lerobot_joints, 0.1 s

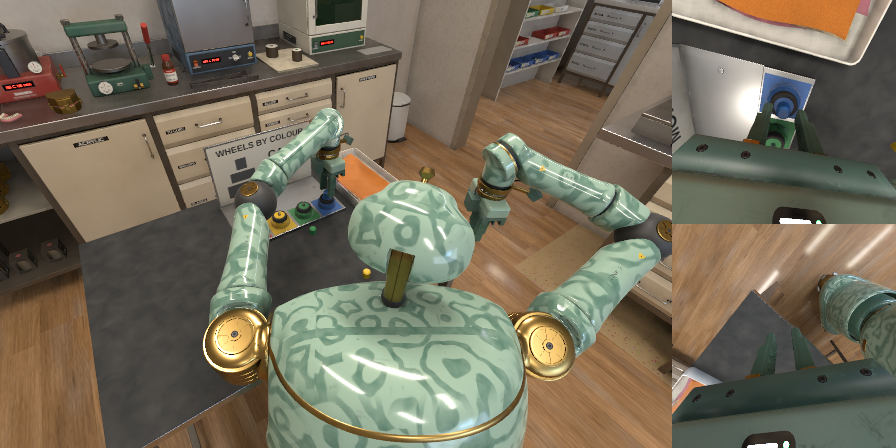R joints 140 59 -90 120 -110 131 -72, 442 -254 130, 0 0 -100, -100 0 0, 22. L joints 118 8 -80 48 137 -132 31, 681 100 74, 0 1 -100, -84 -54 -1, 33. Torso joints 136. Base. Camera -129 101 691, 73 -3 -68, -2 -100 2
{"right_j1.pos": 140.4, "right_j2.pos": 58.8, "right_j3.pos": -90.1, "right_j4.pos": 120.5, "right_j5.pos": -110.2, "right_j6.pos": 130.7, "right_j7.pos": -72.3, "right_grip.pos": 20, "left_j1.pos": 118.5, "left_j2.pos": 8.2, "left_j3.pos": -80.2, "left_j4.pos": 48.2, "left_j5.pos": 136.7, "left_j6.pos": -131.7, "left_j7.pos": 31.1, "left_grip.pos": 30, "t1.pos": 135.7, "forward.pos": 0.0, "left.pos": 0.0, "turn_left.pos": 0.0}

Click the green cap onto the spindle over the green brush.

{"right_j1.pos": 140.4, "right_j2.pos": 58.7, "right_j3.pos": -90.1, "right_j4.pos": 120.5, "right_j5.pos": -110.2, "right_j6.pos": 130.7, "right_j7.pos": -72.2, "right_grip.pos": 20, "left_j1.pos": 120.3, "left_j2.pos": 11.2, "left_j3.pos": -81.0, "left_j4.pos": 53.8, "left_j5.pos": 140.7, "left_j6.pos": -133.4, "left_j7.pos": 35.3, "left_grip.pos": 30, "t1.pos": 135.7, "forward.pos": 0.0, "left.pos": 0.2, "turn_left.pos": 0.0}
